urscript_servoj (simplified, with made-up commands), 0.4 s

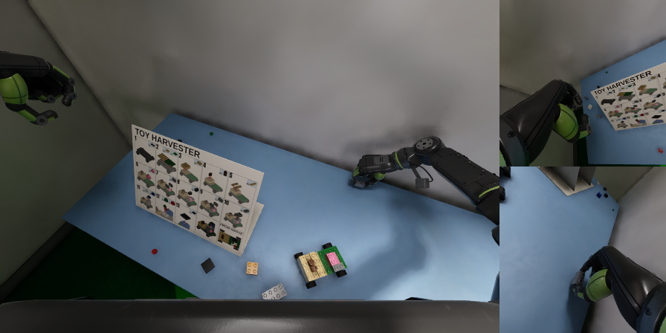R joints 46 56 -61 57 115 -66 -90, 477 -404 794, 0 0 -100, 31 95 -1, 15, tips 15 24 124, 15 66 125, 6 44 68, -10 40 60, -21 40 54. L joints 62 82 -28 118 88 -88 24, 403 359 1168, -1 -1 -100, -99 17 1, 12, tips 17 -28 106, 17 -66 107, 6 -44 74, -10 -40 66, -21 -39 59. Torso joints 459. Base. Head 0 54. Camera 97 0 1418, 59 0 -81, 0 -100 0
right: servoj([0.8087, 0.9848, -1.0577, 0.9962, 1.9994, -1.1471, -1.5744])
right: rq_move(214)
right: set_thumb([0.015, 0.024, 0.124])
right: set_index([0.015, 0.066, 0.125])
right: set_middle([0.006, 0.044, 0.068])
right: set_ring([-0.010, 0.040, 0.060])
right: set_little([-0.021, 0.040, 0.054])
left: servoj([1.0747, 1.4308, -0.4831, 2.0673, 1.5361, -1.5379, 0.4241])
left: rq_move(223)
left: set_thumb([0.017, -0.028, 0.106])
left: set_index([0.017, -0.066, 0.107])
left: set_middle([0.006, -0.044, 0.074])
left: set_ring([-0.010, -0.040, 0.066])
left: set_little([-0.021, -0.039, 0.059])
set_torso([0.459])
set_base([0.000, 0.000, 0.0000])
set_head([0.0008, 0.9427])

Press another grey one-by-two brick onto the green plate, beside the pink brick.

right: servoj([0.7244, 1.2240, -1.0846, 1.3420, 2.0766, -1.0416, -1.4863])
right: rq_move(254)
right: set_thumb([0.016, 0.039, 0.120])
right: set_index([0.017, 0.051, 0.121])
right: set_middle([0.006, 0.044, 0.063])
right: set_ring([-0.011, 0.042, 0.056])
right: set_little([-0.021, 0.041, 0.051])
left: servoj([1.0767, 1.4257, -0.4836, 2.0638, 1.5331, -1.5420, 0.4232])
left: set_thumb([0.018, -0.028, 0.106])
left: set_middle([0.006, -0.044, 0.075])
